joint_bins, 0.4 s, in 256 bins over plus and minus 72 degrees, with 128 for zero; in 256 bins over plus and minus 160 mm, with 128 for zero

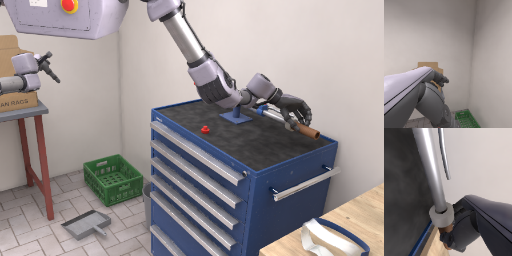R joints 6 31 62 -29 -64 33, 379 -692 90, -47 -56 -68, 77 -64 0, 24, tips 15 29 124, 22 69 126, 5 69 126, -12 56 120, -31 61 109. L joints -39 10 120 -59 -24 116, 361 318 196, 71 -20 -67, -55 -75 -36, 96, tips 15 12 123, 26 -105 124, 5 -106 125, -16 -106 122, -40 -102 103. Torso joints 726. Base. Camera -979 -575 638, 89 20 -40, 23 -97 5

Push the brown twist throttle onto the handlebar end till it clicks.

130 126 127 126 127 128 26 128 128 128 128 128 128 128 128 128 128 128 128 128 128 128 128 128 128 128 128 128 255 128 128 128 128 128 128 128 128 128 128 128 128 128 128 128 128 128 128 128
